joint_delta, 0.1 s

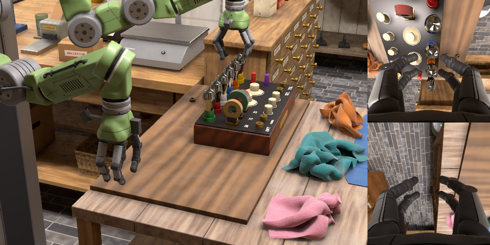R joints 10 -23 96 42 114 154 14, 472 -269 169, 0 0 -100, 0 100 0, 40, tips 18 -28 146, 18 28 146, -18 28 146, -18 -28 146. L joints 29 12 86 14 60 -147 31, 514 436 220, 0 0 -100, -100 0 0, 44, tips 19 30 146, 18 -30 146, -18 -29 146, -18 29 146. Torso joints 757. Base. Camera 1019 -1263 821, -33 84 -43, 93 37 0

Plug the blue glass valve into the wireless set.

R500503482517497504497501t500500500i500500500m500500500r500500500 L481594471458548443566494t500496499i500505499m500506499r500494499 T504 B500500500
